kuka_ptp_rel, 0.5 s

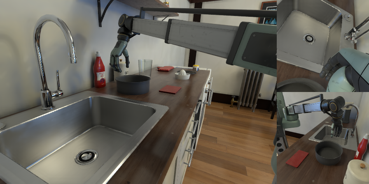R joints 73 100 214 221 20 -104 -99, 318 -752 1057, -26 -15 -95, 83 47 -30, 43, tips 15 18 124, 21 76 125, 4 78 125, -12 78 122. Torso joints 626. Camera 485 56 1178, -29 -91 -30, -96 30 1

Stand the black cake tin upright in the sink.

PTP_REL {A1 -0.73, A2 -0.93, A3 -0.3, A4 -0.3, A5 -1.10, A6 0.70, A7 -2.08}
GRIP(44.7)
SET_thumb({thumb_x -0.6, thumb_y -10.8, thumb_z 0.5})
SET_index({index_x 0.0, index_y 4.4, index_z 0.3})
